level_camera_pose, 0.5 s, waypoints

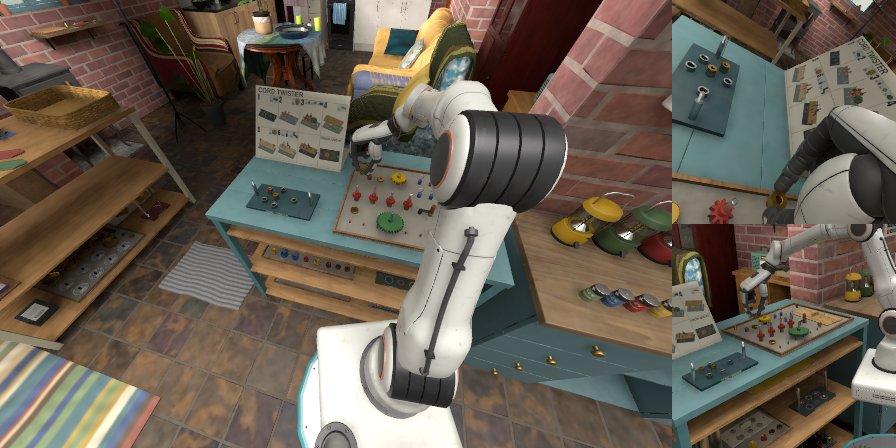R 96 512 668, -3 100 3, -80 -4 60, 7, tips 22 46 176, 22 85 178, 9 63 92, -15 60 81, -31 59 74. Base. Head -6 51. Camera 645, 0 78 62, 100 0 0
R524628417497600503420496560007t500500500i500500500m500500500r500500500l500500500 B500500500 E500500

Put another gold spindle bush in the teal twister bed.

R476628418496600503413495548000t500506498i500495499l501500500
